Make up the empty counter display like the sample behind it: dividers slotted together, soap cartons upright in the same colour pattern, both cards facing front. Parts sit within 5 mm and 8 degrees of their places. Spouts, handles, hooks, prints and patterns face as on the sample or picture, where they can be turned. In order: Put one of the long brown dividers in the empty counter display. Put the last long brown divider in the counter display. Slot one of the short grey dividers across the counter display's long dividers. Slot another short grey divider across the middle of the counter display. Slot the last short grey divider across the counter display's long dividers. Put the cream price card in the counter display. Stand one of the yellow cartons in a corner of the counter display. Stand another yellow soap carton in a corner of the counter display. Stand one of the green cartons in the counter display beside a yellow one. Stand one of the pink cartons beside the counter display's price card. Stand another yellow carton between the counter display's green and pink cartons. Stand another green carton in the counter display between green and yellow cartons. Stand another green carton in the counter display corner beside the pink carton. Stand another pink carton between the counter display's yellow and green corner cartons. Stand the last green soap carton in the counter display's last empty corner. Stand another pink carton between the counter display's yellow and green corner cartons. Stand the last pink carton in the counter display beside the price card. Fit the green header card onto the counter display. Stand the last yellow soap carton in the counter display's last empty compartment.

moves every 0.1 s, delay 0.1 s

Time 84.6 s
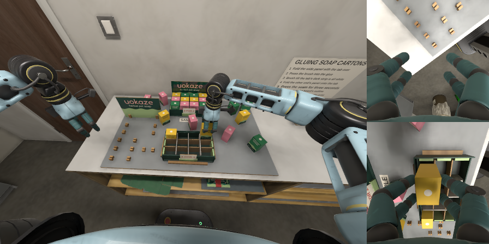C550 R532614337500600500496500400034t519476631i519526631m481525631r481475631e593553291 L410593322501600500572499431058t518537631i519463631m481463631r481537631e377549253 E503550

R504501503497499503500
R506503506494498506500
R508504507491499508500
R507503506492499508500
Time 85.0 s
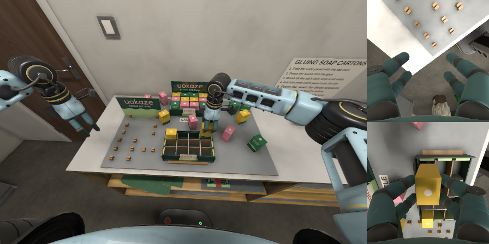C550 R532614338498600497497497400034t519476631i519526631m481525631r481475631e593554291 L410593322501600500572499431058t518537631i519463631m481463631r481537631e378549253 E503550

R505503503494500506500
R503503501
R504503501
R505503502
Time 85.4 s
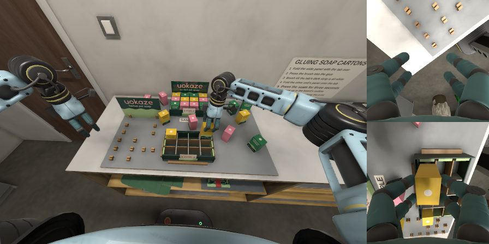C550 R534616340490599489498489401034t519476631i519526631m481525631r481475631e593556291 L410593322501600500572499431058t518537631i519463631m481463631r481537631e377549253 E503550

R503505500503500498500
R499508497505500495500
R495513493507500493500
R494516492508500493500
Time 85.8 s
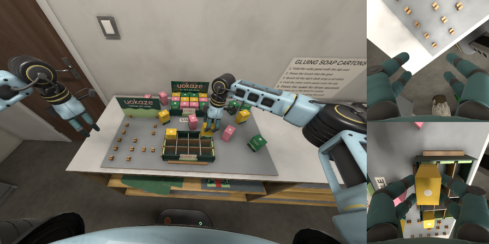C550 R534617340492599491498491400034t519476631i519526631m481525631r481475631e593556291 L410593322501600500572499431058t518537631i519463631m481463631r481537631e377549253 E503550

R495518493507500494500
R497518495505500496500
R498518496503500498500
R500517497
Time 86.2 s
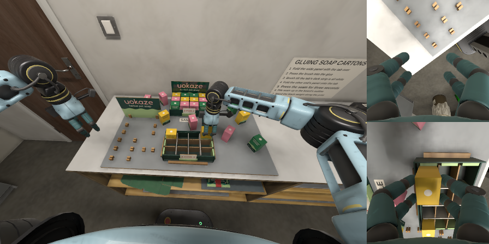C550 R533623339499600499497499400034t519476631i519526631m481525631r481475631e592557292 L410593322501600500572499431058t518537631i519463631m481463631r481537631e378549253 E503550

R500513498
R501509499
hold
hold
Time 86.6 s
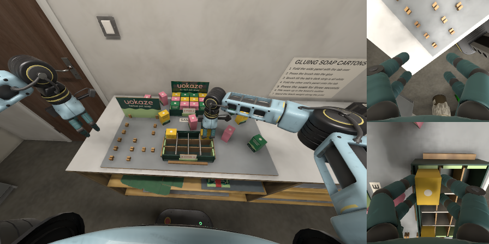C550 R532628338500600500498500400034t519476631i519526631m481525631r481475631e592559291 L410593322501600500572499431058t518537631i519463631m481463631r481537631e377549253 E503550

R501500499
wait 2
Rt500505499i500491498m500491498r500508498
R501499499t500499500i500500501m500500501r500499500
R501498499t500498500i500502500m500502500r500498500
R501495499t500496500i500504500m500504500r500496500
R501487499t500490500i500510499m500510499r500490500
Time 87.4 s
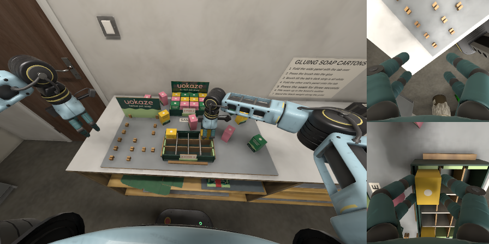C550 R532629338500600500498500400038t519474631i519528632m481527632r481473631e592559292 L410593322501600500572499431058t518537631i519463631m481463631r481537631e377549253 E503550

R502477498500501500500t500488500i500512499m500512499r500489500
R510469497500506500500t500491500i500508500m500509500
R520465496500512500500t500496500m500504500
R533473494500517500500r500498500
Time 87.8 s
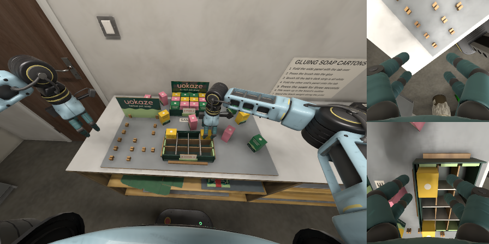C550 R534621338500600500494500400059t519462631i519538631m481538631r481463631e593557291 L410593322501600500572499431058t518537631i519463631m481463631r481537631e378549253 E503550

R543484492500521500500e529489483
R549494491499523500500
R550498492500524500500
R549499492500524500500
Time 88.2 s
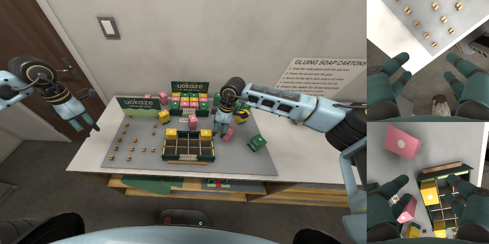C550 R547616336500600500472500404060t519462631i519538631m481538631r481462631e602554286 L410593322501600500572499431058t518537631i519463631m481463631r481537631e377549253 E503550

R548500492500524499500
R547500492499524499500
R547500492499524500500
R547499492500524500500
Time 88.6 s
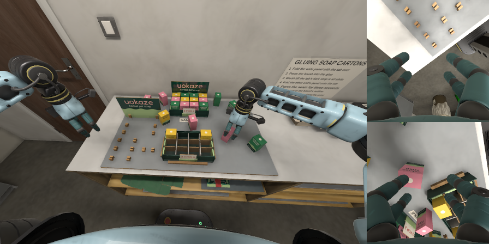C550 R562616334500600500447500415060t519462631i519538631m481538631r481462631e612553278 L410593322501600500572499431058t518537631i519463631m481463631r481537631e377549253 E503550

R547499491500524500500
R548500491500524499500
R548500491500524499500
R550500492500524499500
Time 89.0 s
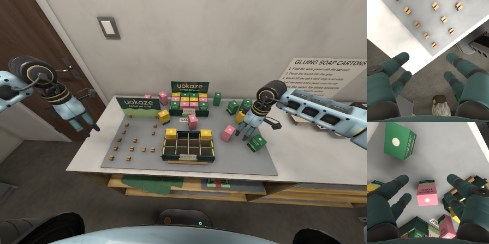C550 R577616331500600500426500433060t519462631i519538631m481538631r481462631e619553269 L410593322501600500572499431058t518537631i519463631m481463631r481537631e377549253 E503550

R550500492500523500500
R546505492500521500500
R538510493500517500500
R525510495500512499500
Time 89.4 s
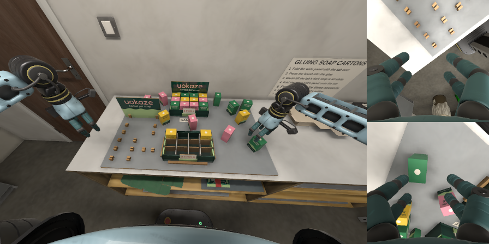C550 R593617329500600500412500453060t519462631i519538631m481538631r481462631e624553260 L410593322501600500572499431058t518537631i519463631m481463631r481537631e377549253 E503550

hold
hold
hold
hold
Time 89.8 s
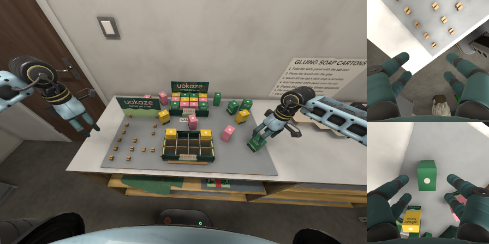C550 R597619329500600500408500460060t519462631i519538631m481538631r481462631e625554258 L410593322501600500572499431058t518537631i519463631m481463631r481537631e377549253 E503550

hold
R501509499500500501500t500505500i500495500m500495500r500505500
R501518500
R501525500t500505500i500495500m500495500r500505500
R501525500t500505500i500495500m500495500r500505500
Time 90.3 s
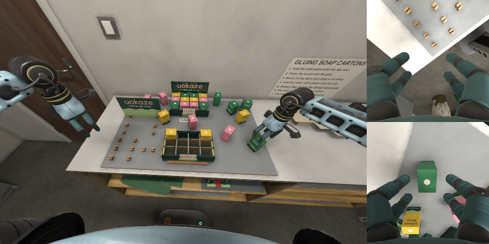C550 R598622328500600500408500460054t519465631i519535631m481535631r481465631e625554258 L410593322501600500572499431058t518537631i519463631m481463631r481537631e377549253 E503550

R501521499t500505500i500495500m500495500r500505500
R500516499t500505500i500495500m500495500r500505500
Rt500505500i500495500m500495500r500505500
R500504499t500505500i500494500m500495500r500505500
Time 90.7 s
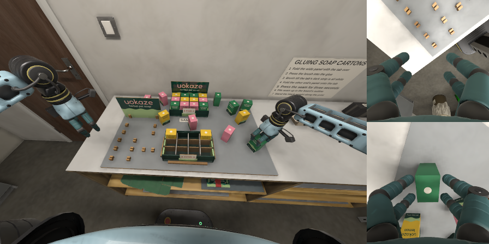C550 R598629329500600499408500460043t519471631i519530631m481530631r481470631e624556259 L410593322501600500572499431058t518537631i519463631m481463631r481537631e377549253 E503550

Rt500505500i500494500m500495500r500505500
Rt500499500i500494500m500495500r500505500
R500499499t500502499i500495499m500496499r500504499
R500496499t500507498i500489497m500490497r500510497
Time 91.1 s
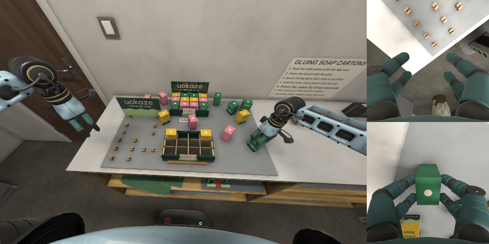C550 R598630329500600500408500460036t519474631i519527632m481526632r481474632e624557259 L410593322501600500572499431058t518537631i519463631m481463631r481537631e377549253 E503550

R501487499500499500500t500512497i500484495m500484495r500516495e501494499
R500474499500498500500t500512497i500483495m500483495r500517495e502491497
R496458499500493500500m500484495e502486498
R490446500500487500500
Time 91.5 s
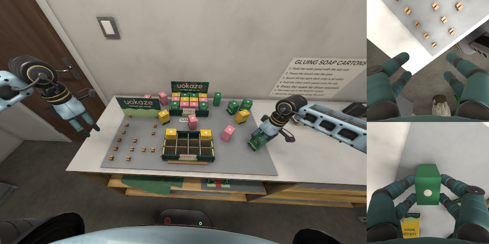C550 R598627329500600500408500460034t519475631i519525631m481525631r481475631e624555258 L410593322500600500572499431058t518537631i519463631m481463631r481537631e377549253 E503550

R477442502500482500500
R465445503500479500500
R451457505500477500500
R442470506500476500500
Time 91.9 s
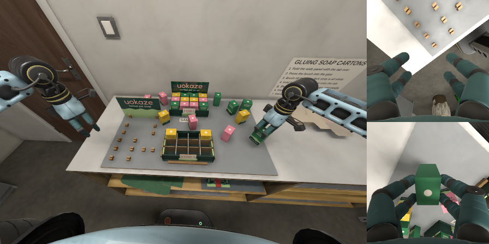C550 R592610329500600500416500445034t519475631i519525631m481525631r481475631e624551260 L410593322500600500572499431058t518537631i519463631m481463631r481537631e377549253 E503550

R436483507500475500500
R433492507500475500500
R433497506500475500500e471497538
R433499506500475501500e467495538
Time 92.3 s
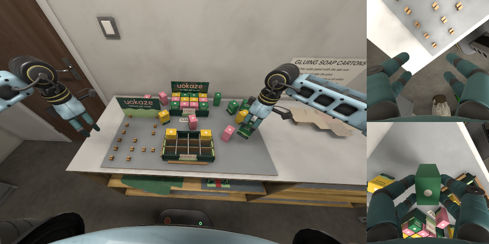C550 R573602332500600500434500425034t519475631i519525631m481525631r481475631e618549270 L410593322500600500572499431058t518537631i519463631m481463631r481537631e377549253 E503550

R433499506500476501500e464495537
R433499506500476501500e459498537
R432499506500476500500
R431499507501476500500
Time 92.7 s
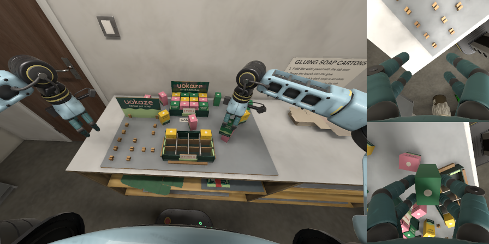C550 R551602334500600499457500410034t519475631i519525631m481525631r481475631e607547282 L410592322500600500572499431058t518537631i519463631m481463631r481537631e377549253 E503550

R431499507501476501500
R433500506501478501500
R443505505501481501500
R456510504501485501500
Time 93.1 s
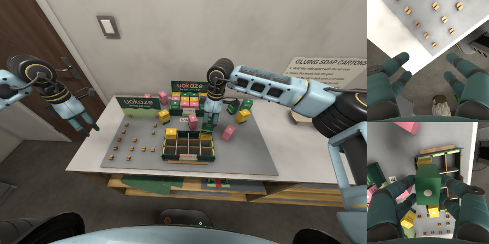C550 R529602337501600499483500401034t519475631i519525631m481525631r481475631e591547292 L410592322501600500572499431058t518537631i519463631m481463631r481537631e378549253 E503550

R474509502
hold
R497502499
hold
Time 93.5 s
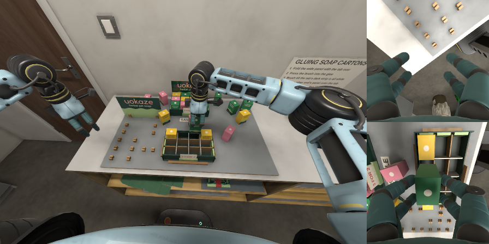C550 R517604338501600500496500400034t519475631i519525631m481525631r481475631e582548296 L410592322501600500572499431058t518537631i519463631m481463631r481537631e378549253 E503550

hold
R501499499
R501501500499499499500
R502506501498499499500
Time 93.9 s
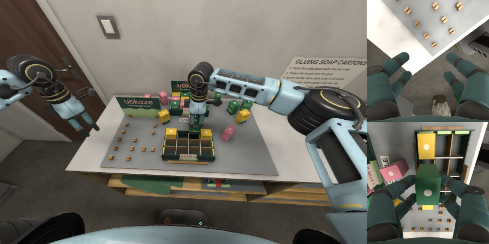C550 R517605338500600500496500400034t519475631i519525631m481525631r481475631e581549296 L410592322501600500572499431058t518537631i519463631m481463631r481537631e378549253 E503550

R502513503496498497500
R501519504494499495500
R499522504492499494500
R497521504492500493500
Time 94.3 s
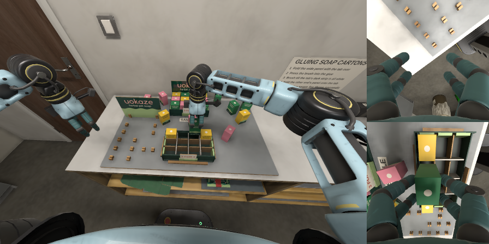C550 R517608339503600496498496400034t519475631i519525631m481525631r481475631e578550297 L410592322501600500572499431058t518537631i519463631m481463631r481537631e377549253 E503550

R497517503493500495500
R499512501
R499507501
R499504502500500499500
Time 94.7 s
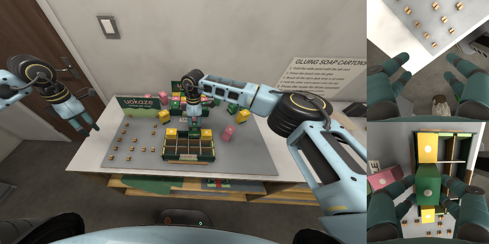C550 R516614340509599488497488401034t519475631i519525631m481525631r481475631e570553298 L410592322501600500572499431058t518537631i519463631m481463631r481537631e378549253 E503550

R499504502502500500500
R501506498505500503500
R504510494507500505500
R507514492509500507500
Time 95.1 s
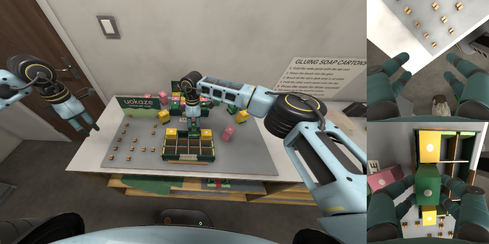C550 R516617341509599489497489401034t519475631i519525631m481525631r481475631e570554298 L410592322501600500572499431058t518537631i519463631m481463631r481537631e378549253 E503550

R507517492508500507500
R505518493506500506500
R503518495
R502518497502500502500
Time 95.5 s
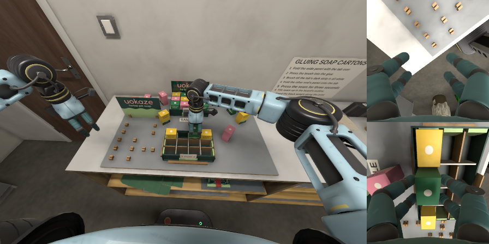C550 R517622339502600498498498400034t519475631i519525631m481525631r481475631e578556297 L410592322501600500572499431058t518537631i519463631m481463631r481537631e377549253 E503550

R502515498
R501512498
hold
R501503499
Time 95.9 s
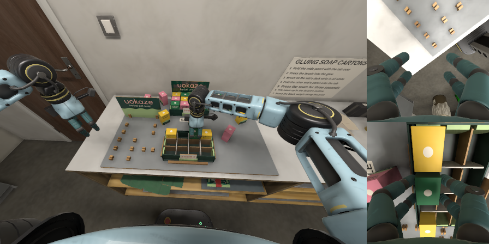C550 R517627339500600499498499400034t519475631i519525631m481525631r481475631e580559296 L410592322501600500572499431058t518537631i519463631m481463631r481537631e378549253 E503550

hold
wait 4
Ri500483494
R502499499
hold
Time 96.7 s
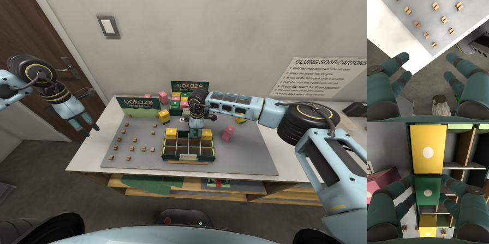C550 R517628339500600499498499400034t519475631i519525631m481525631r481475631e579559296 L410592322501600500572499431058t518537631i519463631m481463631r481537631e378549253 E503550

hold
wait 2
Rt500505499i500491498m500492498r500508498
Rt500499500i500500501m500499500r500501500
Rt500498500i500502500m500502500r500498500
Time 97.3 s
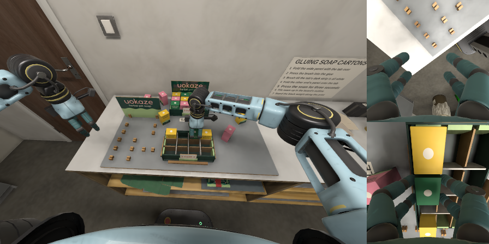C550 R518628339500600499498499400035t519475631i519526631m481525631r481474631e580559296 L410592322501600500572499431058t518537631i519463631m481463631r481537631e378549253 E503550

Rt500496500i500504500m500504500r500496500
Rt500490500i500510499m500511500r500490500
Rt500489500i500511499m500511500r500489500
Rt500492500i500508500m500508500r500492500
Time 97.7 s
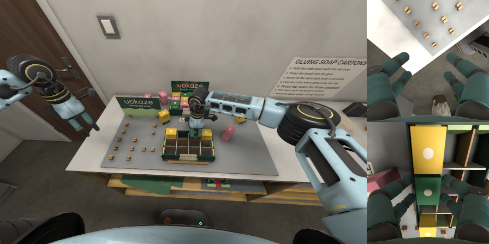C550 R518628339500600499498499400048t519468631i519532631m481532631r481468631e580559296 L410592322501600500572499431058t518537631i519463631m481463631r481537631e378549253 E503550

hold
Ri500501500
hold
R501499498
R501497498
R501491499
R501482499
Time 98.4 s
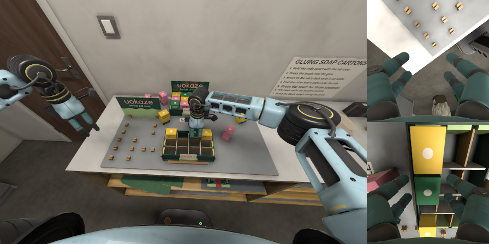C550 R518628339500600499498499400059t519462631i519537631m481537631r481463631e580559296 L410592322501600500572499431058t518537631i519463631m481463631r481537631e378549253 E503550

R501468499
R500454499
R502443498
R505437497
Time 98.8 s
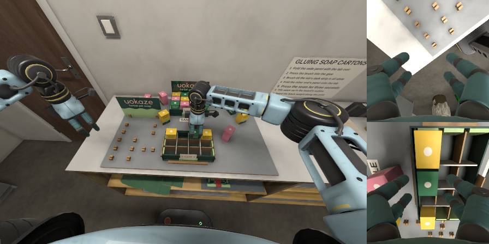C550 R518620339500600499498499400059t519462631i519537631m481537631r481463631e581555296 L410592322501600500572499431058t518537631i519463631m481463631r481537631e378549253 E503550

R514436495
R524439491
R537448488
R550461483
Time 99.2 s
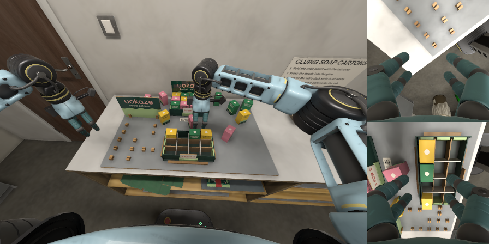C550 R521600338500600500498500400059t519462631i519537631m481537631r481463631e585547295 L410592322501600500572499431058t518537631i519463631m481463631r481537631e378549253 E503550

R559475481e547489475
R564487479
R566494478
R567499477
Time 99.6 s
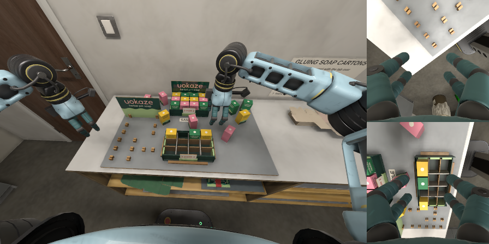C550 R537589332500600500498500400059t519462631i519537631m481537631r481463631e599543287 L410592322501600500572499431058t518537631i519463631m481463631r481537631e377549253 E503550

R567500477
R568501477
R568501477
R568501477
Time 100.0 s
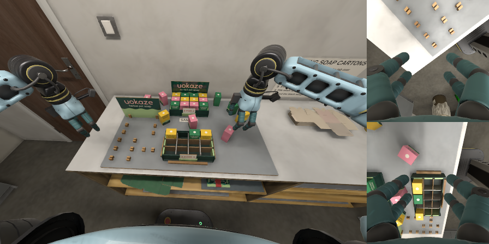C550 R558589326500600500498500400059t519462631i519537631m481537631r481463631e615544274 L410593322501600500572499431058t518537631i519463631m481463631r481537631e377549253 E503550

R567500478
R567500478
R567501478500500499500
R566501478
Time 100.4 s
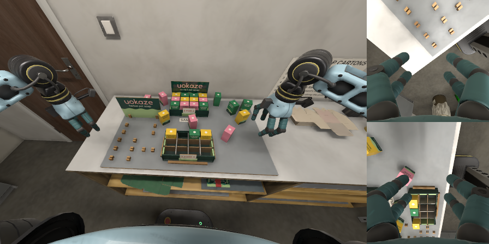C550 R580589319500600500498500400059t519462631i519537631m481537631r481463631e625547258 L410593322501600500572499431058t518537631i519463631m481463631r481537631e377549253 E503550

R560504479
R549509483
R534511487
R519508493
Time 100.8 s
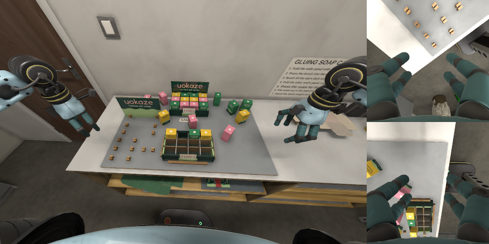C550 R599590313500600500498500400059t519462631i519537631m481537631r481463631e629548243 L410592322501600500572499431058t518537631i519463631m481463631r481537631e377549254 E503550

hold
hold
hold
hold
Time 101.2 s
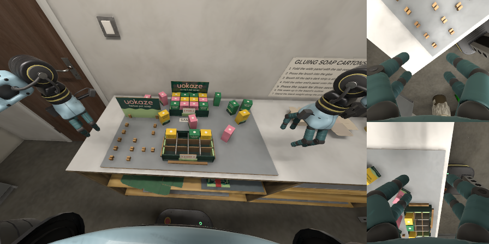C550 R604592311500600500498500400059t519462631i519537631m481537631r481463631e630549240 L410593322501600500572499431058t518537631i519463631m481463631r481537631e377549254 E503550

hold
hold
R498500499
hold
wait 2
